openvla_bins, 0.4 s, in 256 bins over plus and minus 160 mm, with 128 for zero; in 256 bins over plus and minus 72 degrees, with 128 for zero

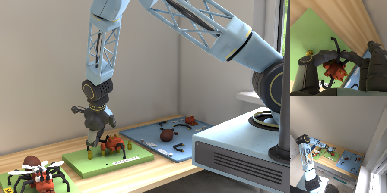R -191 172 1485, -9 75 66, 28 -62 73, 5, tips 0 -15 157, 30 95 176, 0 13 160, -30 103 173. Camera 1361, -2 -97 -23

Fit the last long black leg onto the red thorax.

128 113 121 128 128 128 24 128 125 129 128 143 119 128 132 128 128 141 119
